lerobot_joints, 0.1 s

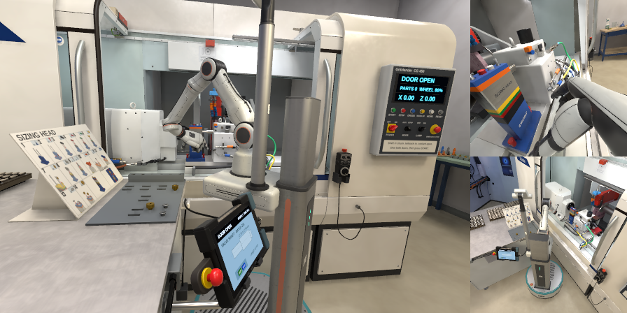R joints 3 31 107 -86 82 170, 600 -263 1012, 44 -56 -70, -78 -62 0, 100, tips 21 -16 175, 21 148 176, 9 62 105, -14 57 94, -31 55 85. Torso joints 582. Base. Camera -393 911 1273, 49 -85 -20, -86 -51 4
{"j1.pos": 2.8, "j2.pos": 30.7, "j3.pos": 106.7, "j4.pos": -85.5, "j5.pos": 81.5, "j6.pos": 169.6, "grip.pos": 73, "thumb_x.pos": 20.9, "thumb_y.pos": -16.0, "thumb_z.pos": 175.1, "index_x.pos": 21.2, "index_y.pos": 148.2, "index_z.pos": 176.3, "middle_x.pos": 9.1, "middle_y.pos": 62.0, "middle_z.pos": 105.3, "ring_x.pos": -13.9, "ring_y.pos": 56.8, "ring_z.pos": 93.9, "little_x.pos": -30.6, "little_y.pos": 55.0, "little_z.pos": 84.8, "t1.pos": 582.4, "forward.pos": 0.0, "left.pos": 0.0, "turn_left.pos": 0.0}

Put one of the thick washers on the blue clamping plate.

{"j1.pos": 1.2, "j2.pos": 28.4, "j3.pos": 109.7, "j4.pos": -84.3, "j5.pos": 81.4, "j6.pos": 169.4, "grip.pos": 69, "thumb_x.pos": 20.9, "thumb_y.pos": -10.5, "thumb_z.pos": 176.6, "index_x.pos": 21.2, "index_y.pos": 142.7, "index_z.pos": 177.8, "middle_x.pos": 9.1, "middle_y.pos": 62.0, "middle_z.pos": 104.8, "ring_x.pos": -13.9, "ring_y.pos": 56.8, "ring_z.pos": 93.8, "little_x.pos": -30.3, "little_y.pos": 55.0, "little_z.pos": 85.0, "t1.pos": 582.5, "forward.pos": 0.0, "left.pos": 0.0, "turn_left.pos": 0.0}
